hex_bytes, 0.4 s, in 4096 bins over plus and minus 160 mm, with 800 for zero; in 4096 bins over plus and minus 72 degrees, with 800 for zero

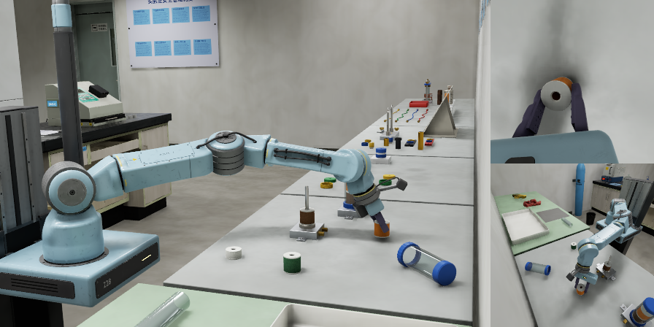R 351 459 1484, 46 88 8, 15 0 -99, 39. Camera 498, -1 18 98, 100 3 0

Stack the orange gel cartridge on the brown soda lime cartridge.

9DC7F248884F80477483A
